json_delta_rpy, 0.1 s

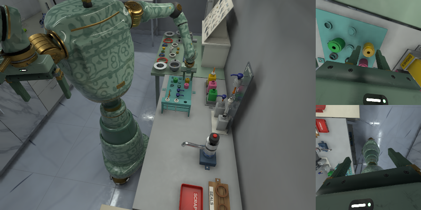R 278 -361 522, 0 0 -100, -72 -69 -1, 110. L 263 526 35, 1 0 -100, 86 51 0, 45. Base. Camera 782 -453 880, -44 53 -72, 78 63 -1

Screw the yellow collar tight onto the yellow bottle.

{"left": {"position": {"x": 0.4, "y": 0.1, "z": -0.9}}}
